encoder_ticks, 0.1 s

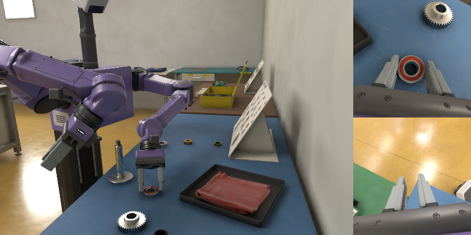R joints 143 46 28 93 -21 -145 25, 443 -461 202, -41 -57 -71, -81 58 0, 24. L joints 84 6 78 88 -117 -49 -116, 513 -190 21, 44 -56 -71, -79 -62 0, 51. Torso joints 707. Base. Camera 1025 -782 466, -55 79 -27, 83 56 -2
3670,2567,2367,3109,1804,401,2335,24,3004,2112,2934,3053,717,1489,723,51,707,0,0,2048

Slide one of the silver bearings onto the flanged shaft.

3670,2568,2367,3110,1803,402,2336,24,3017,2114,2955,3059,749,1466,711,41,707,0,0,2048
